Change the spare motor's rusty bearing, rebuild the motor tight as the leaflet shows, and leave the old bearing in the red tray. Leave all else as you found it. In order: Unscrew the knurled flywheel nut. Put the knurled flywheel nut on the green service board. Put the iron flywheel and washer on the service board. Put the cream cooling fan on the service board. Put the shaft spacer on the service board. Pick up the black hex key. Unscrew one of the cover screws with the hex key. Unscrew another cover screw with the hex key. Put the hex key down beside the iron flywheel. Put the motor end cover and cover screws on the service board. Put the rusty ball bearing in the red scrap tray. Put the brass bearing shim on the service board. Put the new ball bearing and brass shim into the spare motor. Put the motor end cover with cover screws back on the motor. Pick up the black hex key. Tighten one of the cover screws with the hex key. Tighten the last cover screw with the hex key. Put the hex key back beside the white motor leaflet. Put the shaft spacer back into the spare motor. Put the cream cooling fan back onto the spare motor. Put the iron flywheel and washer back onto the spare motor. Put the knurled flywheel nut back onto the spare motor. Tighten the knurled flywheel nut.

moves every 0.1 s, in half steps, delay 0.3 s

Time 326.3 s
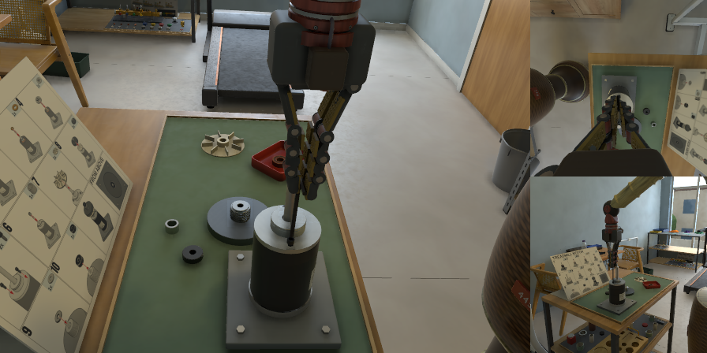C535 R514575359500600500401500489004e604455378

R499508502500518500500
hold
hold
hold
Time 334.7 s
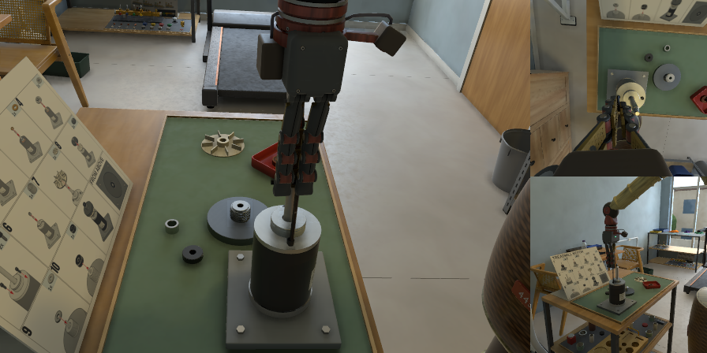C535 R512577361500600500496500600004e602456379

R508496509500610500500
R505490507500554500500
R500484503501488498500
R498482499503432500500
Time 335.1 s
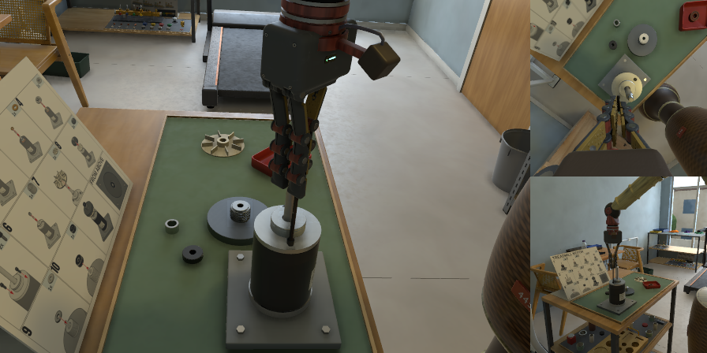C535 R512577362500600499568500573004e603455379

R498490493502396501500
R499498492500380500500
R499498492500378500500
R501496493500380500500
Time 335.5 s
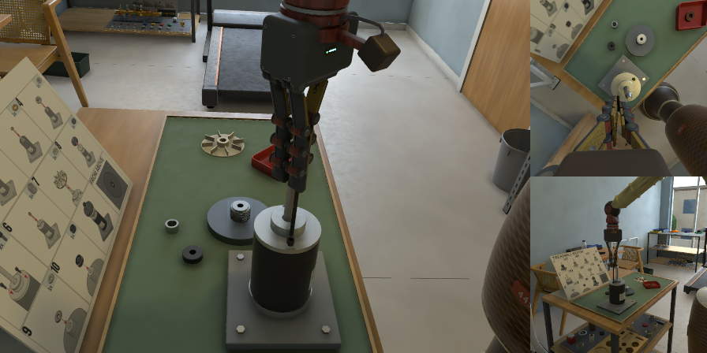C535 R512576363500600500570500571004e603455380

R503496493500380500500
R506496492500378500500
R508498493500378500500
R509496495500378500500
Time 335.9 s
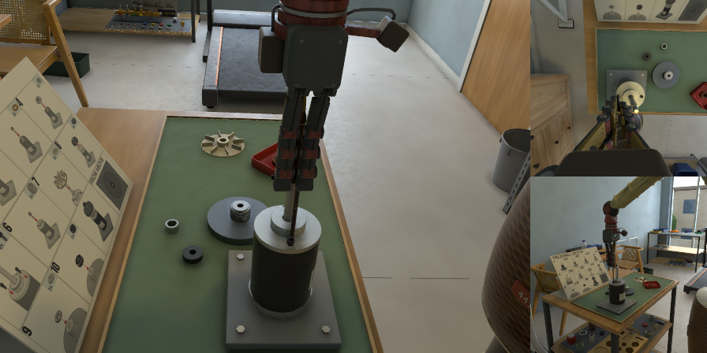C535 R512576360500600500478500598004e603455379

R510496498500378500500
R511496499500378500500
R512498502500378500500
R510498503500378500500
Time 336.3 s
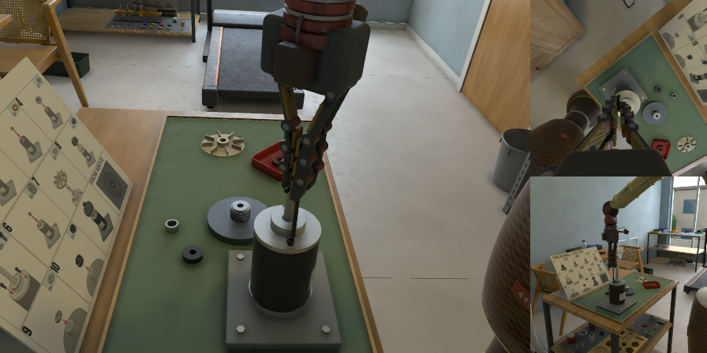C535 R513575359500600500410500543004e603455378

R509498505500390500500
R506504502499446502500
R502508501499510502500
R497508500500568500500
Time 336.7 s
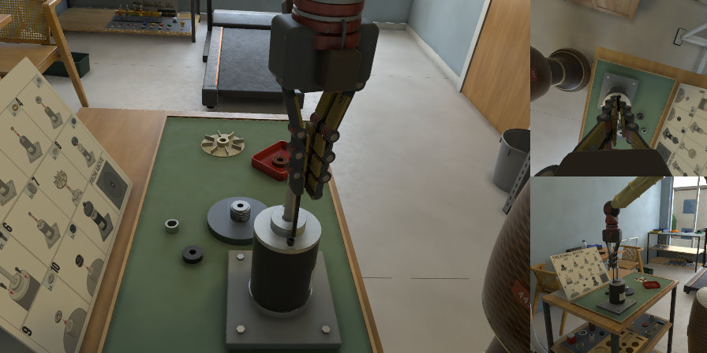C535 R515576359500600500410500457004e605454378

R493502499500604500500
R492500501500618500500
R492500504500622500500
R493500505499624502500
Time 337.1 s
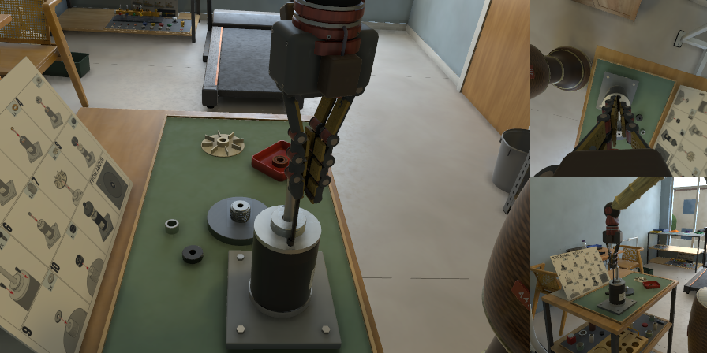C535 R515577359500600500403500474004e604455378

R495500506499624502500
R495500509499622502500
R497500510498622499500
R498500512500622500500
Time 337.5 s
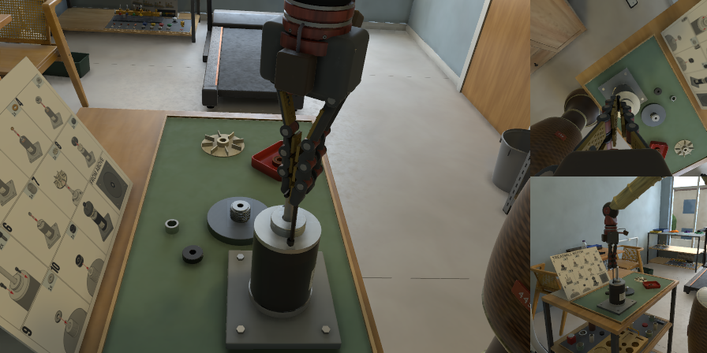C535 R513577359500600500419500559004e603456378

R501498511500622500500
R506498512500622500500
R506496512500622500500
R508496512500622500500
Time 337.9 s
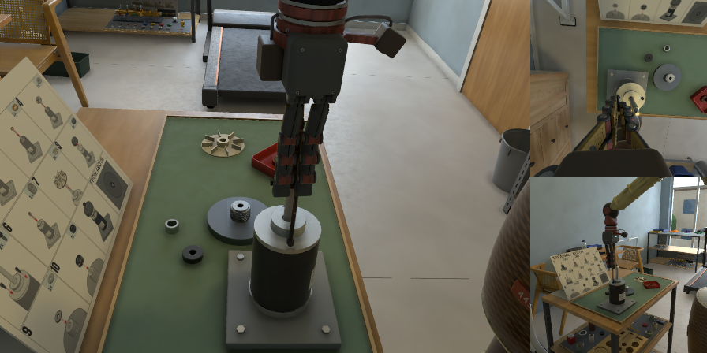C535 R512577360500600500485500599004e602456379

R508496509500610500500
R505490507501554498500
R500484503501488498500
R497484497502432501500
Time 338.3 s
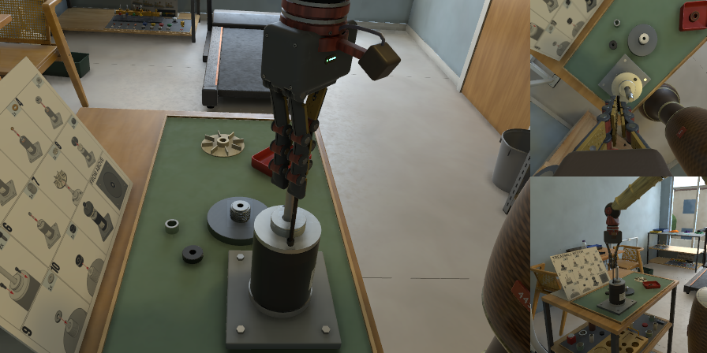C535 R512578362500600499568501573004e603455379

R498492493502396501500
R498496493500382500500
R498498493500380500500
R501498493500378500500
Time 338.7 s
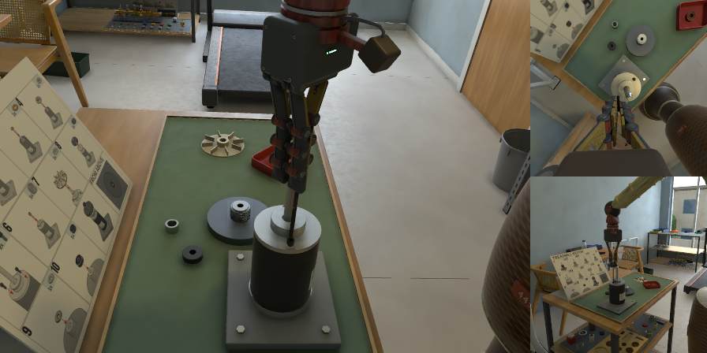C535 R512576363500600500570500572004e603455380

R503496493500378500500
R506496492500378500500
R508496493500378500500
R509496495500378500500
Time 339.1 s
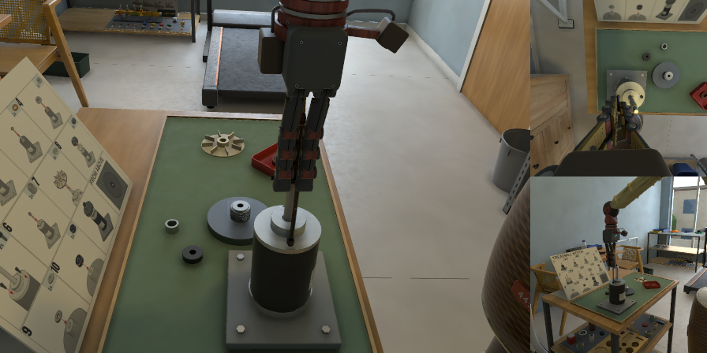C535 R512576361500600500478500597004e603455379

R511496496500378500500
R511498499500380500500
R512498502500380500500
R510496503500378500500
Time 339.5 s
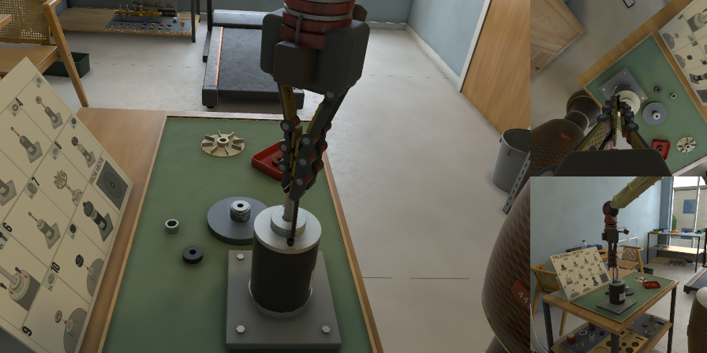C535 R513576359500600500410500543004e603455378

R510498503499388502500
R506504502499444502500
R502510501500502500500
R502506501500518500500
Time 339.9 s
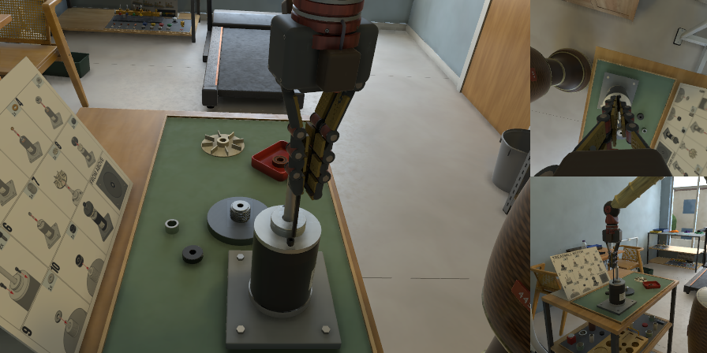C535 R515576359500600500410500457004e605454378

R502502501
R503500503500502500500
hold
R502500501500508500500
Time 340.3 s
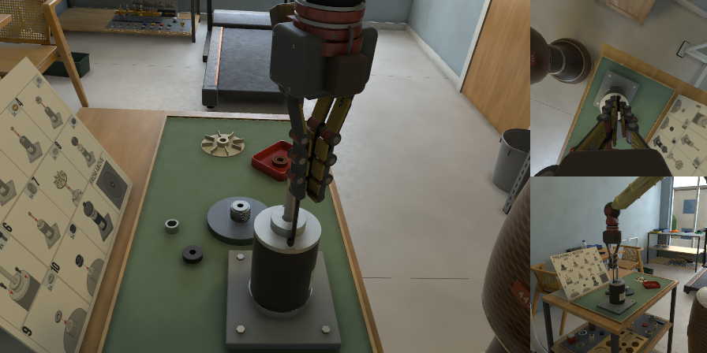C535 R515577359500600500413500451004e604455378

R497500500500550500500
R494500501500596500500
R493500502500618500500
R492500504500622500500
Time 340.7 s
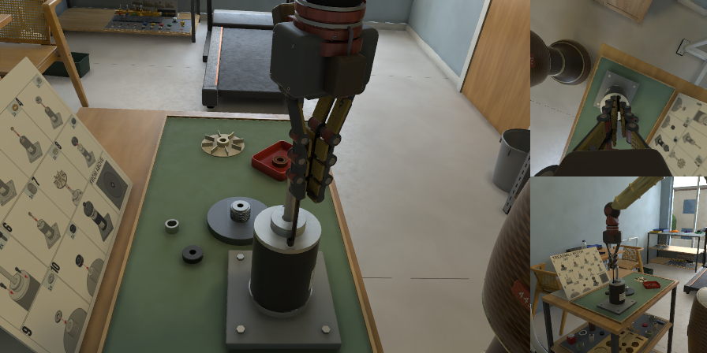C535 R515577359500600500410500457004e604455378

R493500505500624500500
R494500508499624502500
R495500509499624502500
R497500510500624500500
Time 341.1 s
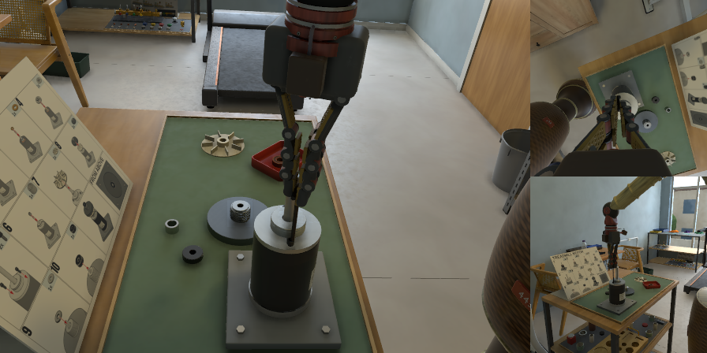C535 R513577359500600500408500539004e603455378

R498500512500624500500
R500500513500622500500
R503500513500622500500
R506498512500624500500
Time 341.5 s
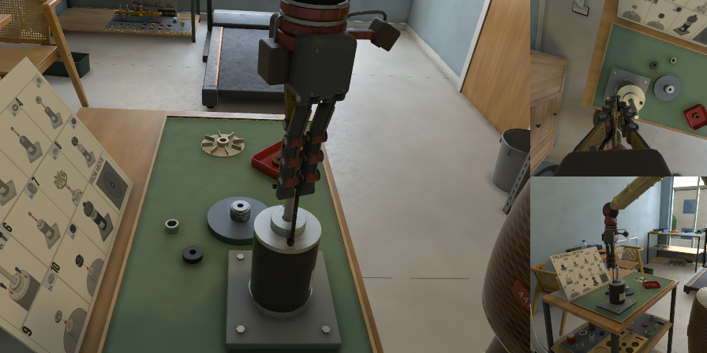C535 R512577360500600500473500596004e602456378

R510498510500622500500
R510496510500610500500
R506490505500554500500
R502484501501490498500
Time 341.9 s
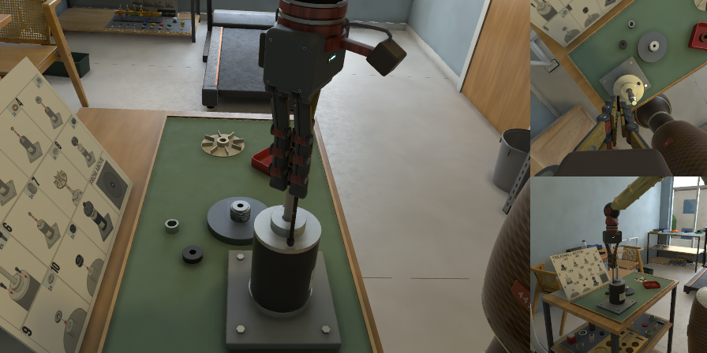C535 R512578362500600499559500580004e602456379

R497484497503432500500
R497492495502396501500
R498498493500380500500
R499496492500378500500
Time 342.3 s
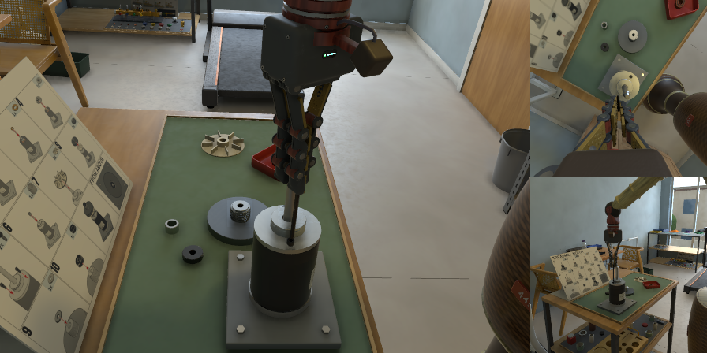C535 R513576363500600500576500565004e603455380

R501496493500380500500
R503496493500380500500
R506498492500378500500
R506498492500378500500
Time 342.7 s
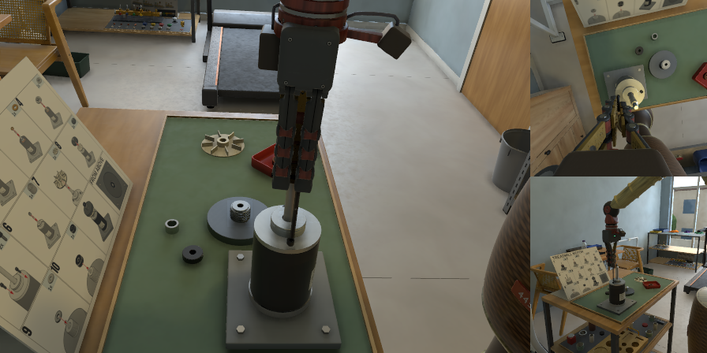C535 R512576361500600500511500599004e603455379

R509496495500378500500
R511496496500378500500
R511496499500378500500
R512496502500378500500
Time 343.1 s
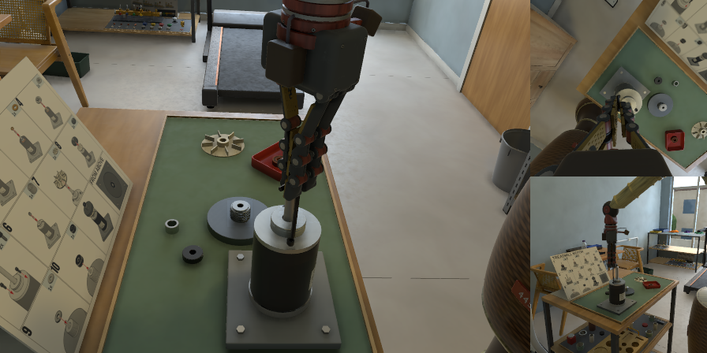C535 R513576359500600500422500563004e603455378

R512496504500378500500
R511498506500390500500
R505504504500446500500
R500510500500510500500
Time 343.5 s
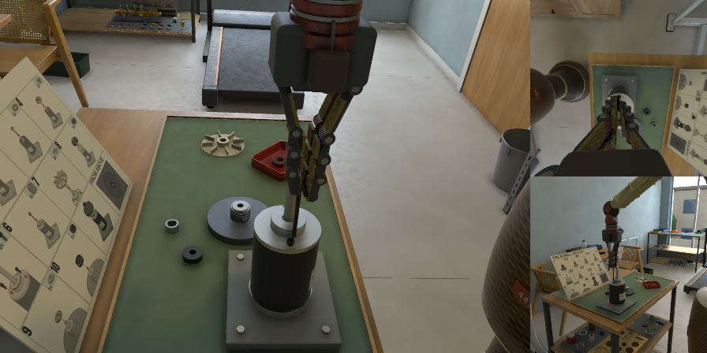C535 R515576359500600500403500478004e604455378

R496508499500568500500
R493502499499604502500
R493500502499618502500
R493500502499622502500
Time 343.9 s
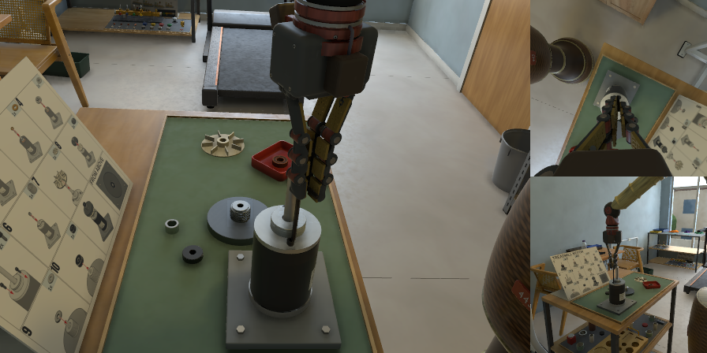C535 R515577359500600500410500456004e604455378

R493500505500624500500
R494500508500624500500
R495500509500622500500
R497500510499622502500
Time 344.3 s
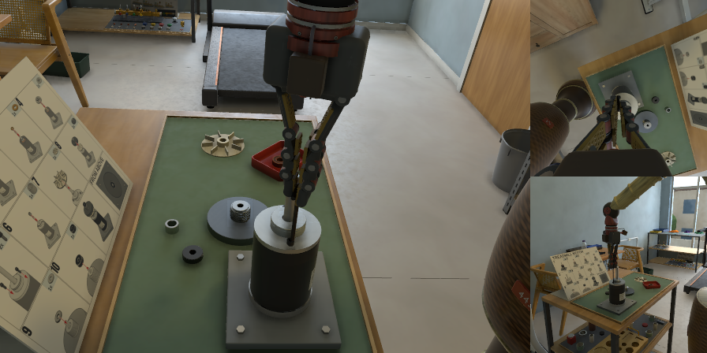C535 R513577359500600500408500539004e603455378

R498500512499624502500
R500500513500624500500
R503500513500622500500
R507498511500622500500
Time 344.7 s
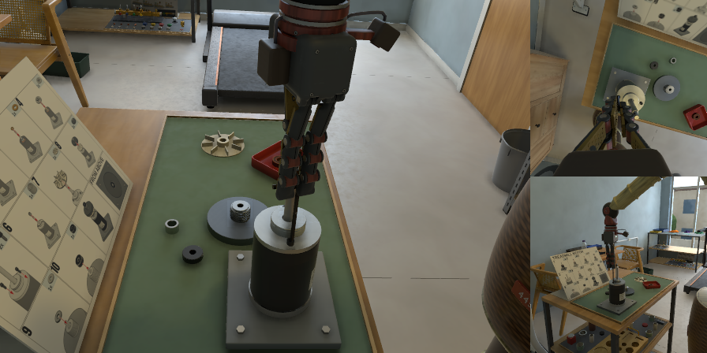C535 R512577360500600500473500596004e602456378

R510496510500622500500
R510496510500610500500
R505490507500554500500
R502484501501488498500
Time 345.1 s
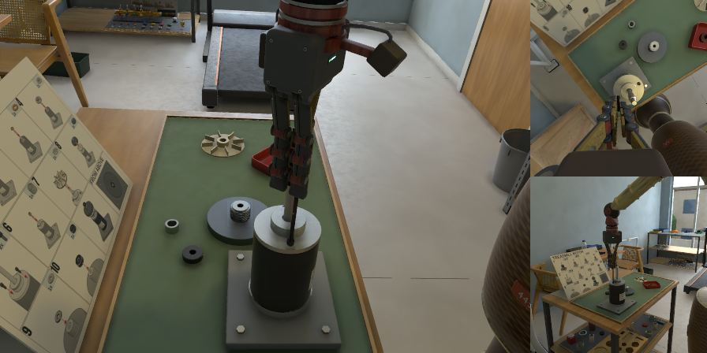C535 R512578362500600500559500581004e602456379

R498484499503432500500
R497492495502396501500
R496498492500382500500
R499496492500380500500
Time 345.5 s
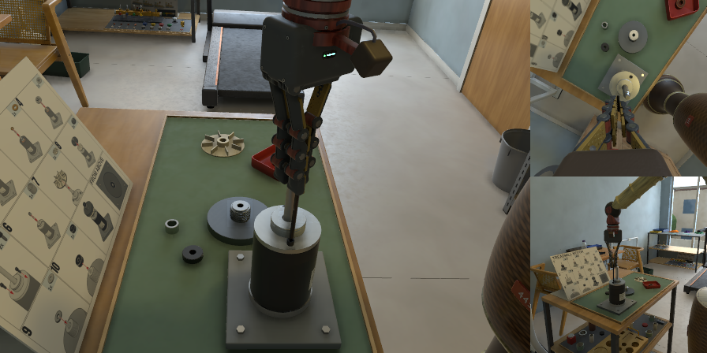C535 R513576363500600500576500565004e603455380

R501496493500378500500
R503496493500378500500
R506498492500378500500
R508498493500378500500
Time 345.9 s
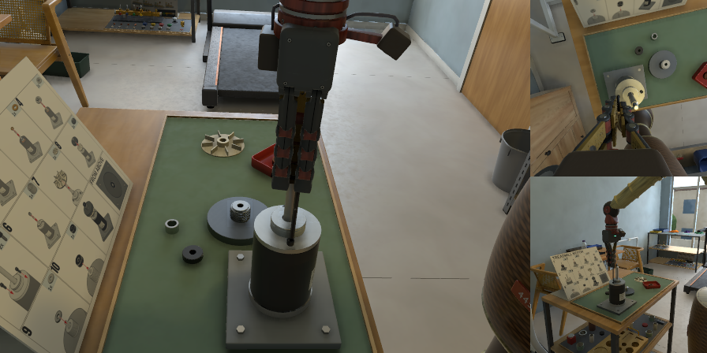C535 R512576361500600500500500600004e603455379

R509496495500380500500
R511496496500380500500
R511496499500378500500
R512498502500378500500
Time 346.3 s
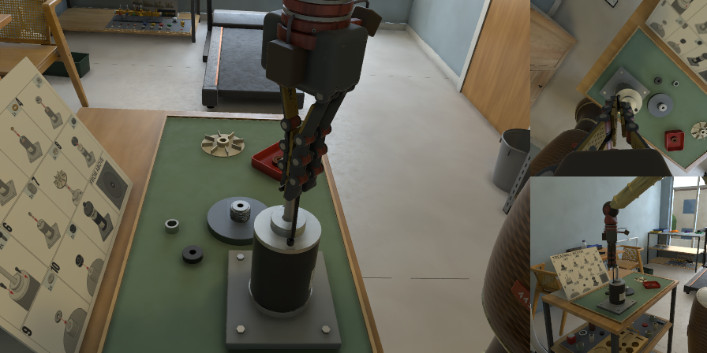C535 R513576359500600500422500562004e603455378

R510496503500378500500
R509498505500390500500
R505504504500444500500
R502510501500502500500
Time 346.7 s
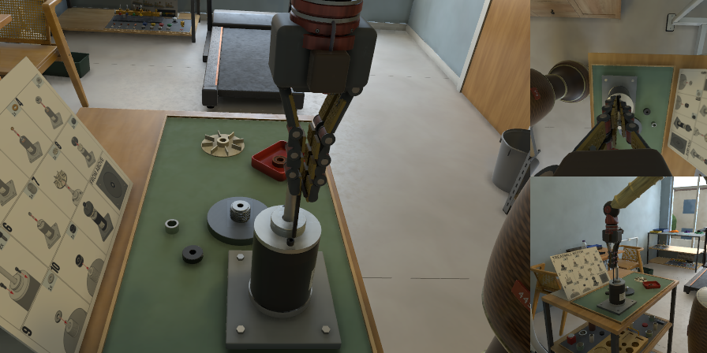C535 R515576359500600500402500478004e604455378

R502508501500518500500
R502500501
hold
hold
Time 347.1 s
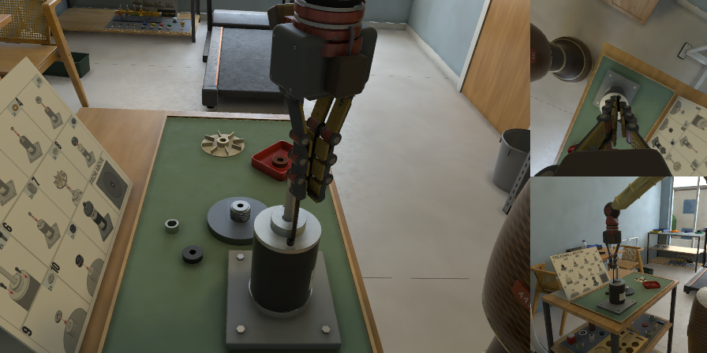C535 R515577359500600500415500448004e604455378

R499500502499550502500
R496500499499600502500
R494500501500622500500
R492500504498624499500
R492500507498624499500
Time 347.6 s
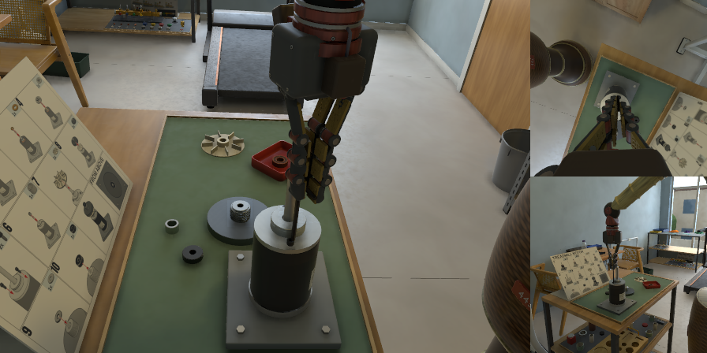C535 R515577359500600500407500463004e604455378

R494500508500624500500
R495500509502624501500
R497500510500622500500
R498500512499622502500
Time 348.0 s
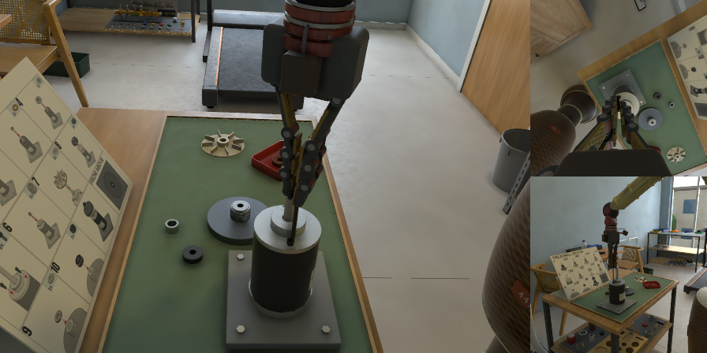C535 R513577359500600500413501549004e602456378

R501500511500624500500
R503500513500624500500
R506500512500624500500
R508500512500624500500
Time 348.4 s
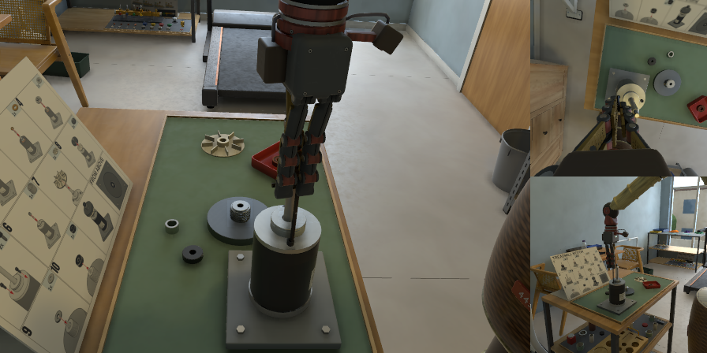C535 R512577360500600500484500599004e602456379

R510496510500612500500
R508490506500554500500
R503484503503488500500
R498484499503430500500
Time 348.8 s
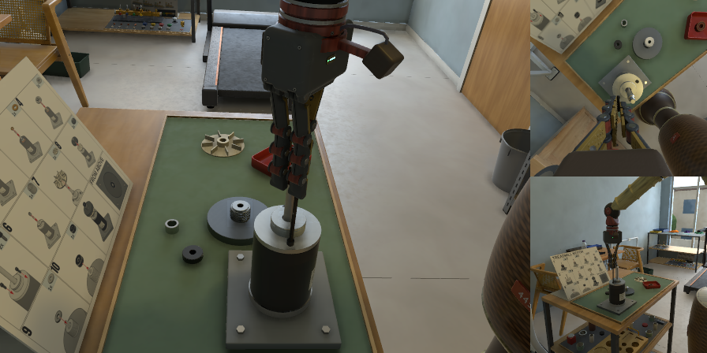C535 R512578362500600499568500573004e602456379

R495492493500396500500
R496498492500382500500
R499498492500380500500
R502496491500378500500
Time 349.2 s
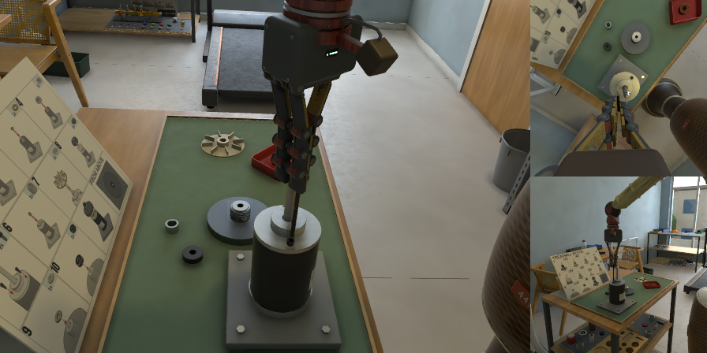C535 R513576363500600500576500565004e603455379

R503496493500378500500
R505496494500378500500
R508496493500378500500
R509496495500378500500
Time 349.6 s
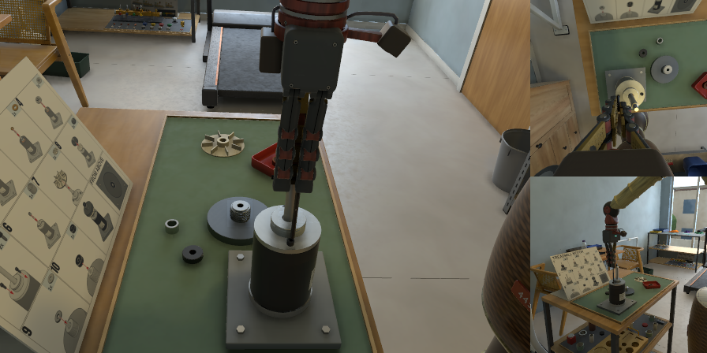C535 R512576361500600500500500600004e603455379

R511498496500380500500
R511498499500380500500
R512496502500378500500
R510496503499378502500
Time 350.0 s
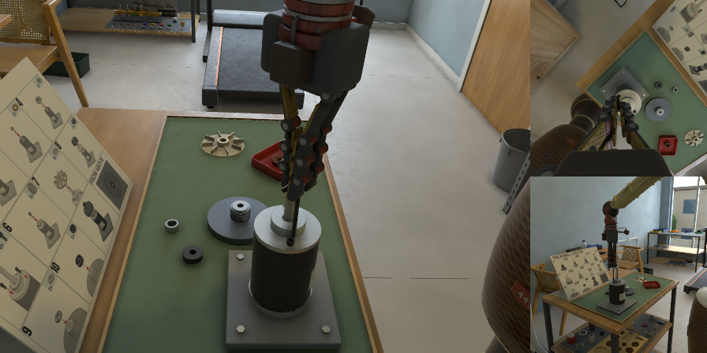C535 R513576359500600500415500553004e603455378

R509498505499390502500
R506504505500444500500
R502510501500510500500
R497508497500568500500
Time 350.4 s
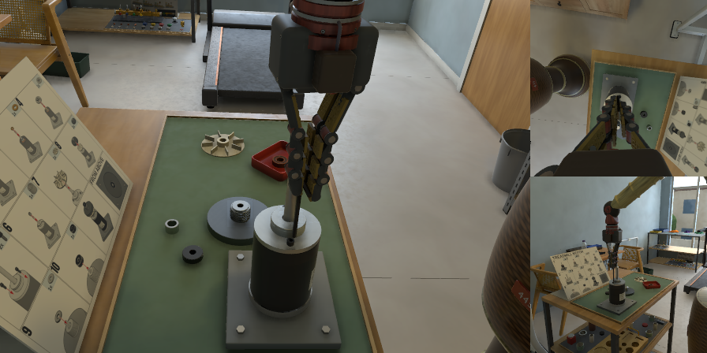C535 R515576359500600500402500478004e605454378

R494500498500602500500
R492500501500618500500
R492500504500624500500
R492500507499624502500
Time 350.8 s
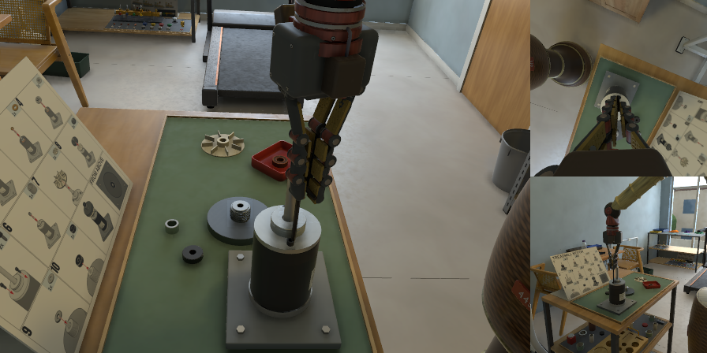C535 R515577359500600500410500456004e604455378

R494500508499624502500
R495500509499624502500
R497500510500622500500
R498500512500622500500
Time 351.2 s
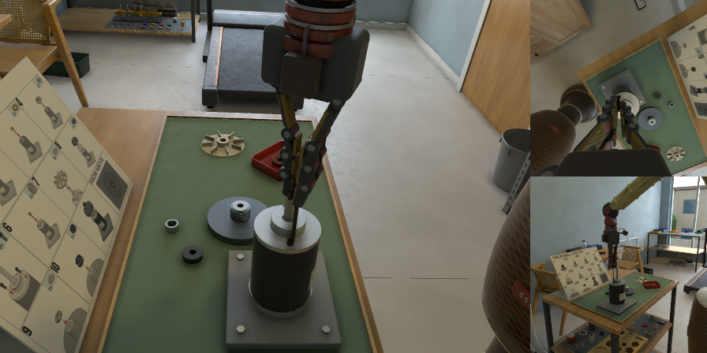C535 R513577359500600500413500549004e603456378

R501500511500624500500
R503500513500624500500
R506500512500624500500
R508500512500622500500
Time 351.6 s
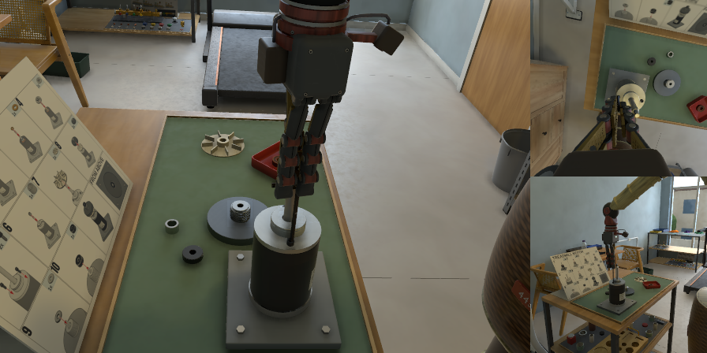C535 R512577360500600500484500599004e602456378

R510496510500610500500
R508490506500554500500
R503484503502488501500
R498484499503432500500
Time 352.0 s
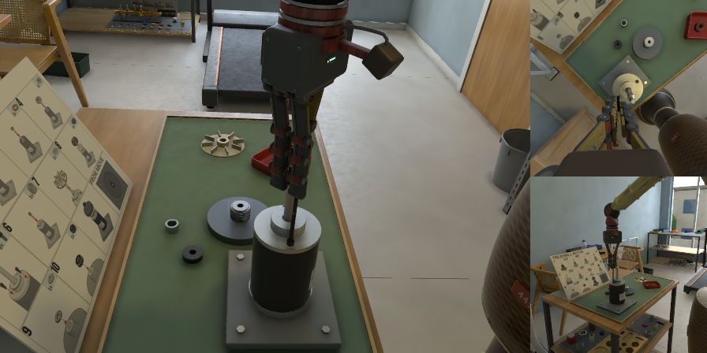C535 R512578362500600500568500573004e602456379

R495492493501396498500
R495498491500382500500
R496498492500380500500
R503496493500378500500
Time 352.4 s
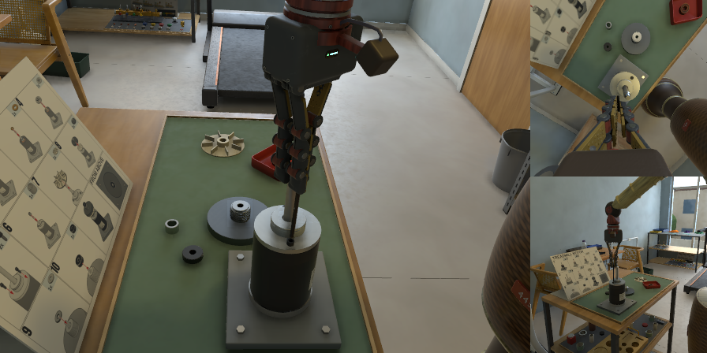C535 R513576363500600500576500565004e603455379

R506496492500378500500
R506496492500378500500
R508496493500378500500
R508498496500378500500
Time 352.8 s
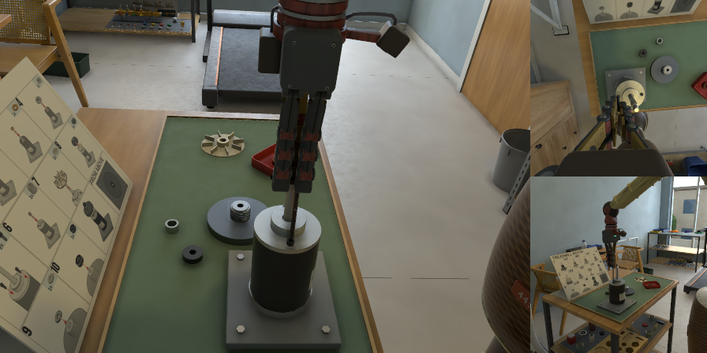C535 R512576361500600500489500599004e602455379

R510498498500378500500
R511496499500378500500
R513496500500380500500
R510496503500380500500
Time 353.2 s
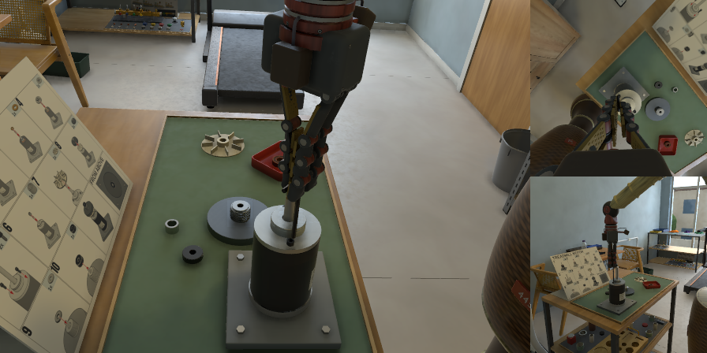C535 R513576359500600500415500553004e603455378

R509498505500390500500
R505504504500444500500
R502510501500502500500
R502508501500518500500
